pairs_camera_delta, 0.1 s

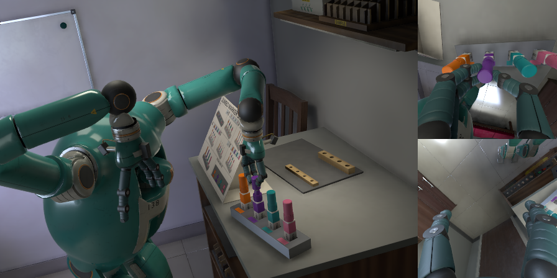R -151 130 1045, 15 92 37, 37 -40 84, 126, tips 0 -75 146, 12 74 147, -12 74 147. L 144 126 1425, 11 89 45, 40 37 -84, 13, tips 0 14 143, 12 -17 145, -12 -15 145. Base. Camera 832, -14 -92 -37

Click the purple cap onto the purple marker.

R: position x=+0 y=+0 z=+0 | L: position x=+2 y=+13 z=+5 rotation rx=-0.1 ry=+0.0 rz=+0.0 grip=-13 thumb thumb_x=+0 thumb_y=-36 thumb_z=-23 index index_x=+0 index_y=+34 index_z=-20 middle middle_x=+0 middle_y=+33 middle_z=-19 | base forward=+0 left=+0 turn_left=+0.0
